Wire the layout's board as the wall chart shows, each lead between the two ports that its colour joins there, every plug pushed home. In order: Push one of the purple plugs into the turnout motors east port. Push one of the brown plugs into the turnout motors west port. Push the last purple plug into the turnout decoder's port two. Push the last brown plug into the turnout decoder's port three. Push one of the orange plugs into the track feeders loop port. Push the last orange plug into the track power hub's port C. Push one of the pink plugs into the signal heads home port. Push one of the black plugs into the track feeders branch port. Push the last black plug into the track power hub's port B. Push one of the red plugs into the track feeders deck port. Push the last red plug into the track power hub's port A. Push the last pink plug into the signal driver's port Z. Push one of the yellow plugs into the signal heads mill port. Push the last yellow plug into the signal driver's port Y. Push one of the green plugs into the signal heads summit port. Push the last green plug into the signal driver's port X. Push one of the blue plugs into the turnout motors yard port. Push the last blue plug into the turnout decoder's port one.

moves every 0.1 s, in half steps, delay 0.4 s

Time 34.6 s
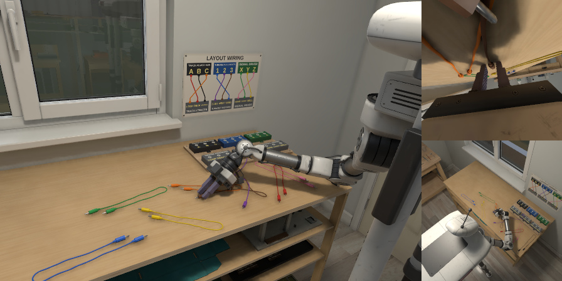C523 R500645465436564457556500417013e626614471

R500470500e498494505
R500442500501500497500e497480517
R502416499503498496500
R503398496507494490500
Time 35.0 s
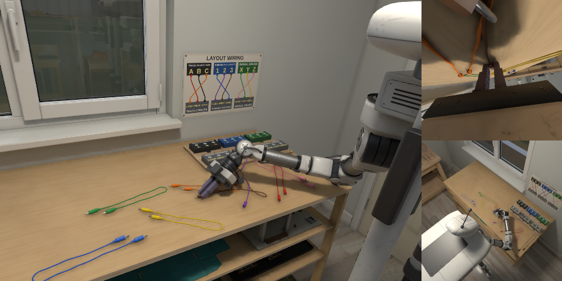C523 R500645465436564457556500417011e626614471

R502392495509492487500
R501388493512490483500
R502386495513488481500
R502384495515488480500
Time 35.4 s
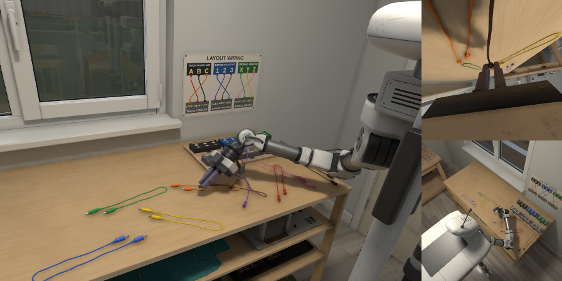C523 R501632465438566458556500417011e625609474

R502386495517488479500
R503386492517488481500
R504386494517486481500e444396522
R505386496517488481500
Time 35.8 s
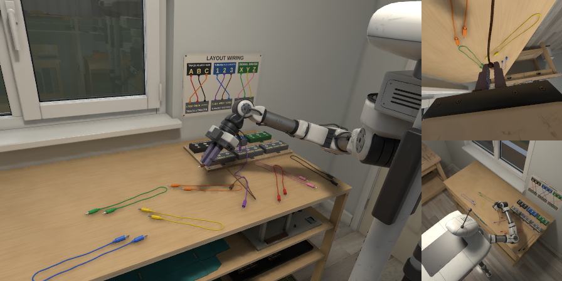C523 R501609464450577460562500422011e619591486

R510386498517488481500
R523388507517488481500
R538396520518488483500
R562420537520488482500e522406490
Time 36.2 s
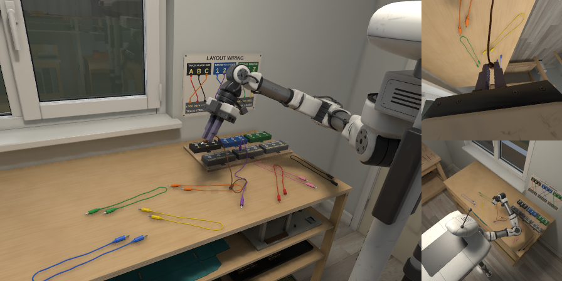C523 R502585463464587467569500427011e608568493

R582448552522486481500e560398483
R596482563522488481500e584418481
R600510568520488482500e585452482
R599532570521488484500e586464480
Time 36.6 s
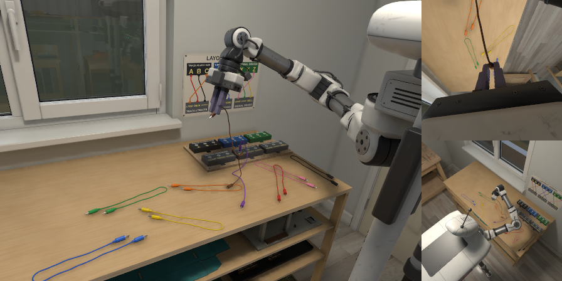C523 R507563465478595476574500433011e601547493

R598542571523488483500e583474479
R597544570524488484500e577490480
R594544569524486484500
R588546576524488484500
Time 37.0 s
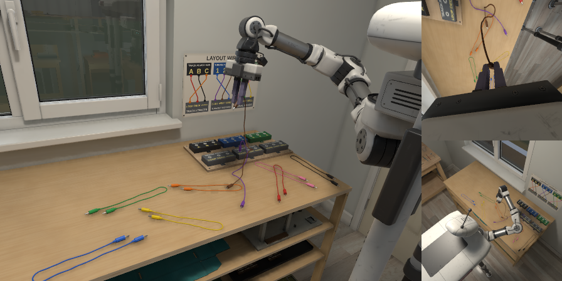C523 R527560478492599490580500440011e615531490

R580548582524488484500
R567552590525488486500
R553554594525488486500
R534556601525488488500
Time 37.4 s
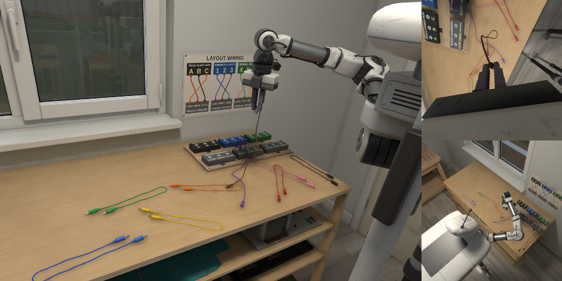C523 R546569492503600506585500448011e631529486

R516558605525488488500
R495560608526488490500
R479560607526488490500
R471564602527486492500
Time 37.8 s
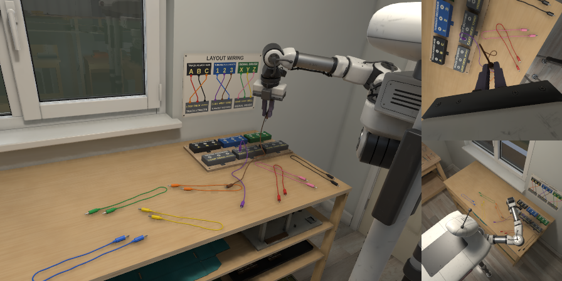C523 R559580511512597523589499455011e641532484

R467570595527486492500
R470578582525488493500
R474584567524490495500
R481582549521490497500e474546515
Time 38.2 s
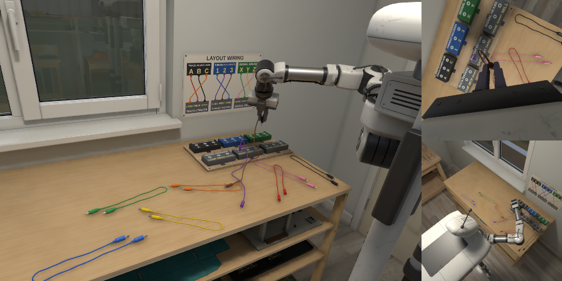C523 R559593532517590540593499463011e637536486

R486578531516492497500e481546511
R491568518511496499500e488542508
R493558508506498499500
R497548504
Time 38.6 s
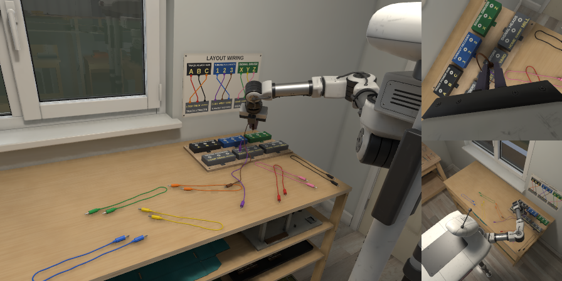C523 R554609548518581556596499471011e629542490

R498542501
R498528501
R497518499
hold
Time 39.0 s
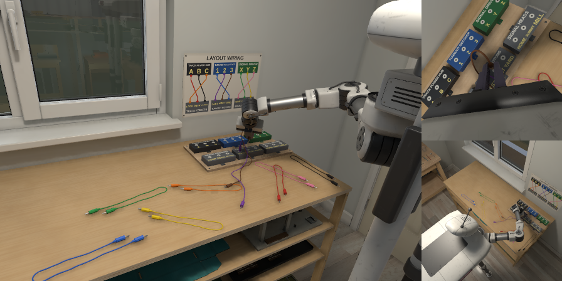C523 R553622552517577562596500474011e626551492

hold
hold
hold
hold
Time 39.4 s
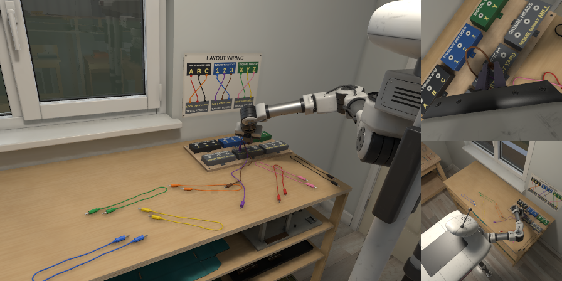C523 R552627552517577562596500474011e625554492

R502510499503500501500
R502518499504500500500
R501520497
R499514498
R500510500
R501508502
